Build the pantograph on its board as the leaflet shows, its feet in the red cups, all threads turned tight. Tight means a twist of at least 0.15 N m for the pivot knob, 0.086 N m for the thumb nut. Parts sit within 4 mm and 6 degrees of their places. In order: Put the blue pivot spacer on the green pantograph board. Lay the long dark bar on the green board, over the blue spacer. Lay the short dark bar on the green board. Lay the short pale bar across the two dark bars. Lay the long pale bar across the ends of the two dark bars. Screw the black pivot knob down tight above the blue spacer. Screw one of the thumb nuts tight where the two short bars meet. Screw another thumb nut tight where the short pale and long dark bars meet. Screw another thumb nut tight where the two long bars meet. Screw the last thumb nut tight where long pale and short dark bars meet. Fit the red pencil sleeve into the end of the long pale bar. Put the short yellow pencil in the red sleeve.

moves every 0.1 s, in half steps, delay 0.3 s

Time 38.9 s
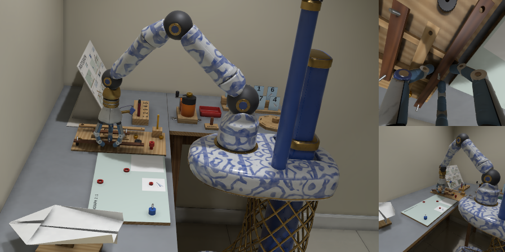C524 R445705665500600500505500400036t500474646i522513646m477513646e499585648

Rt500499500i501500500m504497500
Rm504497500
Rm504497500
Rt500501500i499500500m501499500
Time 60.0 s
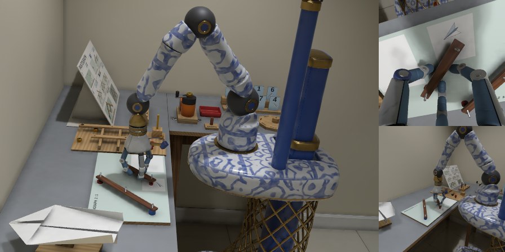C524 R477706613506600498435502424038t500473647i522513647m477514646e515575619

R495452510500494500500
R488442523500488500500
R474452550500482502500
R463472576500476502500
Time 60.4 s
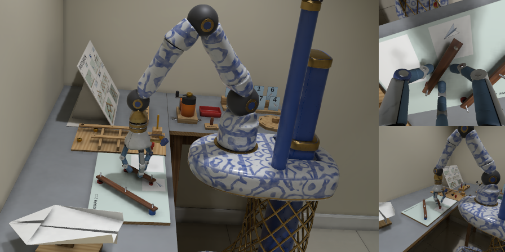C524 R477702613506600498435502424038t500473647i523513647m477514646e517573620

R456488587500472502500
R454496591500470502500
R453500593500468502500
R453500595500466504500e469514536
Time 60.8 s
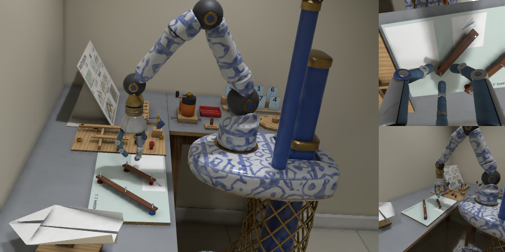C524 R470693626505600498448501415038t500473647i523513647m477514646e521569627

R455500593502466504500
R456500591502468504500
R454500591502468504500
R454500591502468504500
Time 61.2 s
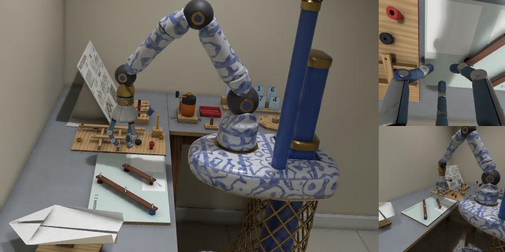C524 R460693646503600498470499405038t500473647i523513647m477514646e514572636

R456500585500472504500
R460502579500476504500
R472504560502484502500
R481504537502490502500
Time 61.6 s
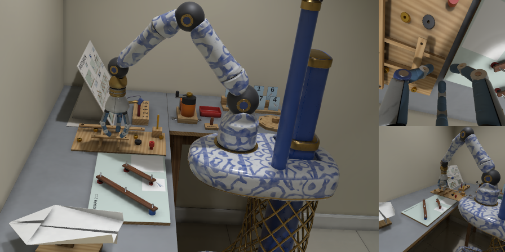C524 R450693665501600499493499400038t500473647i523513647m477514646e508576646

R491506517
R495506508502498502500
hold
R500500500500500500500
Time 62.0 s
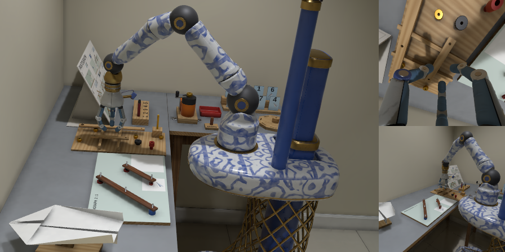C524 R444694677500600500505500400038t500473647i523513647m477514646e504581653

hold
hold
R500512500
R500526500
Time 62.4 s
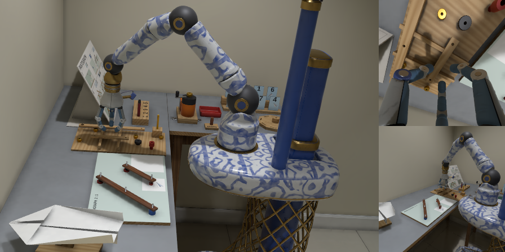C524 R444694677500600500505500400038t500473647i523513647m477514646e503582654

R500536500
R500538500
R502534500
R502526500
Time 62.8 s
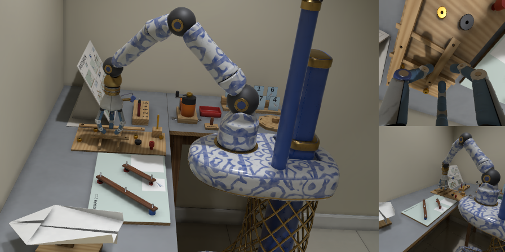C524 R444698677500600500505500400038t500473647i523513647m477514646e502583654

R500514500
R500504500
hold
Rt500503499i499499500m502499500
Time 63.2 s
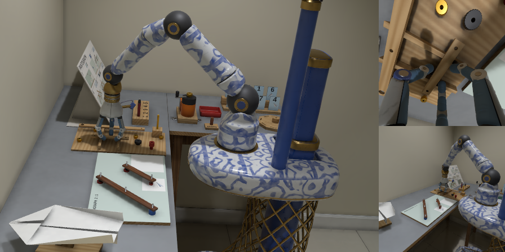C524 R444705677500600500505500400038t500473647i523513646m477514646e499586655

Rt500506499i497498500m504498500
Rt500505500
Rt500504500i497498500m504497500
Rt500499500i496498500m504497500
Rt500499500i501500500m504497500
Rm504497500
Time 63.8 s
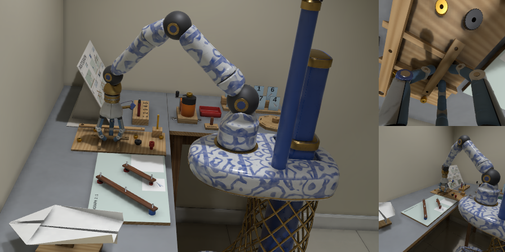C524 R444705677500600500505500400031t500477646i520512646m480512646e499587656

Rt500503499i498498499m502499499
R500498500i496498499m501499499
R500488500
R500476500t500503499i499499500
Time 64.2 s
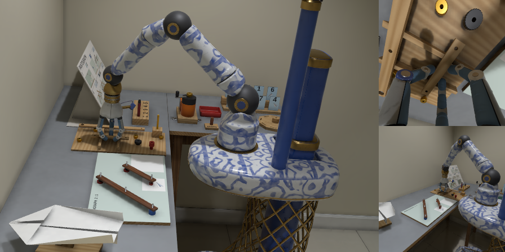C524 R444705677500600500505500400028t500476647i519511646m483510647e499587656

R500462500i500498500m500498499
R500452500e519478487
R500456500
R500468500
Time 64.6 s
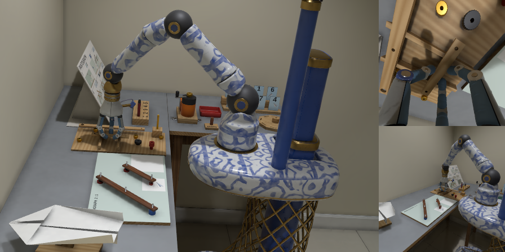C524 R444702677500600500505500400026t500477646i517511646m484510646e500585655

R500482500
R500490500
hold
R500498500
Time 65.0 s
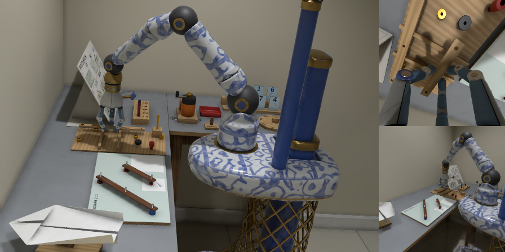C524 R444694677499600500505500400026t500477646i517510646m484510646e503581653

hold
hold
R505494488500496500500
R512490473500494500500
R524492448500488500500
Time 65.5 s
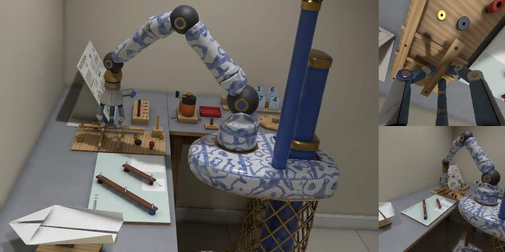C524 R444692677500600500505500400026t500477646i517510646m484510646e504581653

R533496424500482500500
R540498409502478500500
R543498403502476500500
R543498401502474498500
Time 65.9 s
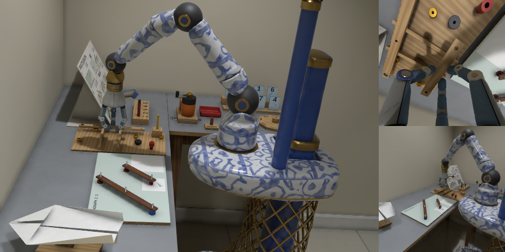C524 R448691669499600500512500401026t500477646i517510646m484510646e507578651

R543500401502472498500
R543500403502470498500
R543500403500472498500
R543500401500472498500
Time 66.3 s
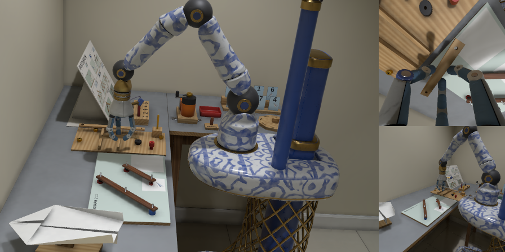C524 R457691648499600502530502405026t500477646i517510646m484510646e514572642

R545500401502470498500
R545498401502470498500e523492459
R543498403500472498500e521496459
R543500401500474498500e517498463
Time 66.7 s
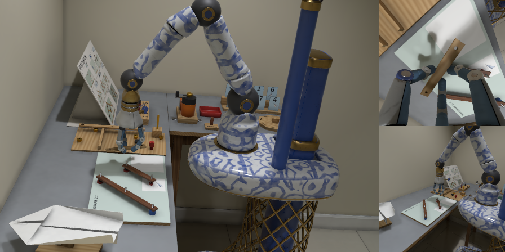C524 R467691627499600503550503414026t500477646i517510646m484510646e520569635

R543502403502476498500
R540508411502478498500
R535516424500480498500
R524524448498486500500
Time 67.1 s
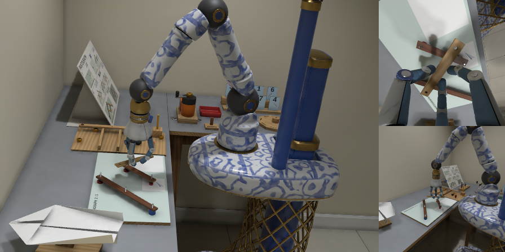C524 R476691606499600505567504426026t500477646i517510646m484510646e524568626

R512528473500492500500
R507522488500494500500
R502512496
hold
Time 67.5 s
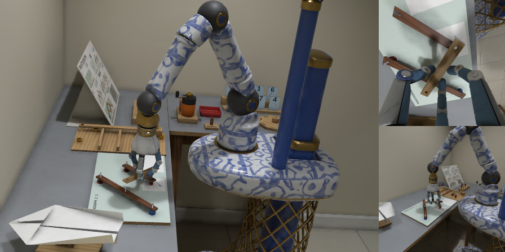C524 R482695591499600506576505435026t500477646i517510646m484510646e524569619

hold
hold
R494504506
R487508511498500500500
R487510511
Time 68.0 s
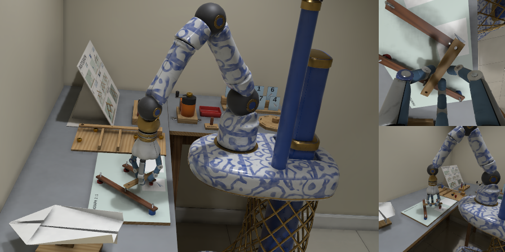C524 R483697590499600506577505437026t500477646i517510646m484510646e523571617

R494508506
R498508502
R500508502
hold
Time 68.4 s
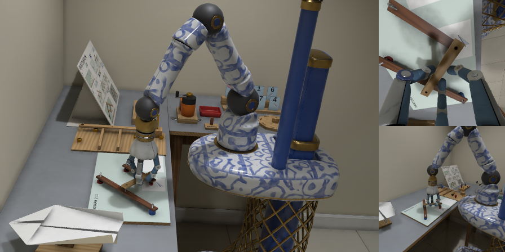C524 R481699592499600505577504437026t500477646i517510646m484510646e521572617

R500502500
hold
hold
R500504500
